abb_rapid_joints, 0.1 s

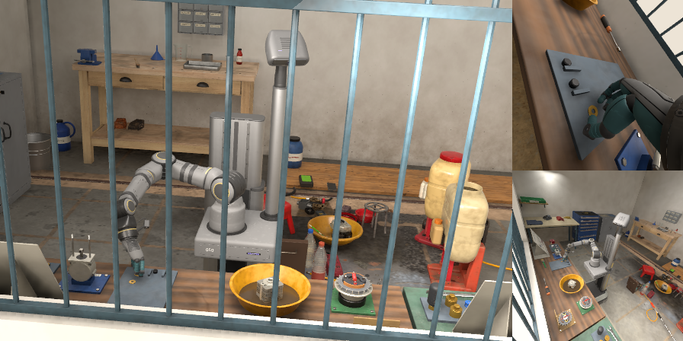R joints 111 81 83 107 -55 53 -49, 386 -245 812, 0 0 -100, 84 54 0, 16, tips 14 19 90, 14 59 91, 5 37 63. Torso joints 484. Base. Camera 1966 224 1796, -93 -6 -35, -9 99 5
MoveAbsJ [110.7,80.5,83.1,107.0,-55.3,53.2,-48.9], vmax, fine, tool0;
g_MoveTo 16.5;
Set_thumb [13.6,18.9,90.4];
Set_index [14.0,59.4,91.4];
Set_middle [5.3,36.5,62.8];
Set_torso [484.3];
Set_base [0.0,0.0,0.0];

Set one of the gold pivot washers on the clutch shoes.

MoveAbsJ [110.5,81.1,82.5,106.8,-56.0,52.8,-48.9], vmax, fine, tool0;
g_MoveTo 16.8;
Set_thumb [13.7,19.7,89.7];
Set_index [13.8,59.0,91.6];
Set_middle [5.4,36.5,62.8];
Set_base [0.2,0.2,0.0];
